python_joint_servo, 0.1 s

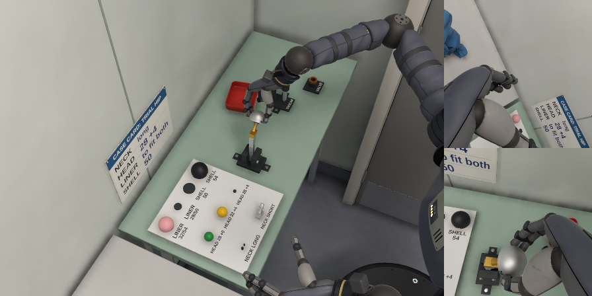R joints 109 71 -102 106 -103 69 -98, 559 -344 1009, 5 39 -92, 79 -57 -20, 42, tips 15 15 124, 24 72 126, 6 72 125, -10 43 56, -22 42 51. L joints 41 49 -16 144 -143 82 -42, 498 168 1168, 61 -78 -14, -74 -62 26, 96, tips 15 12 123, 21 -106 124, 4 -106 125, -13 -107 122, -28 -104 102. Torso joints 648. Camera 523 557 2058, 10 -59 -80, -99 -11 -3
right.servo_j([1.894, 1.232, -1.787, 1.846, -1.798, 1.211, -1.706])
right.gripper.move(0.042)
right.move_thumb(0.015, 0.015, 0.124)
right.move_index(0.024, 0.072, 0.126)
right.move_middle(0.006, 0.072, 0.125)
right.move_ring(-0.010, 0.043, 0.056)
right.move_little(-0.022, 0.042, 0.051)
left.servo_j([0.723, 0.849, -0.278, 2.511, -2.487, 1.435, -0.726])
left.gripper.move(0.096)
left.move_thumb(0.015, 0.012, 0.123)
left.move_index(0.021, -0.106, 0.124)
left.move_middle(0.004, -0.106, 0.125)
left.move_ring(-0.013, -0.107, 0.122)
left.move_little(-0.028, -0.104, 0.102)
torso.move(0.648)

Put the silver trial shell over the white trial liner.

right.servo_j([1.891, 1.262, -1.778, 1.855, -1.787, 1.185, -1.710])
right.gripper.move(0.046)
right.move_thumb(0.015, 0.013, 0.124)
right.move_index(0.024, 0.076, 0.126)
right.move_middle(0.006, 0.075, 0.125)
right.move_ring(-0.010, 0.044, 0.055)
right.move_little(-0.021, 0.042, 0.051)
left.servo_j([0.725, 0.849, -0.278, 2.512, -2.487, 1.437, -0.725])
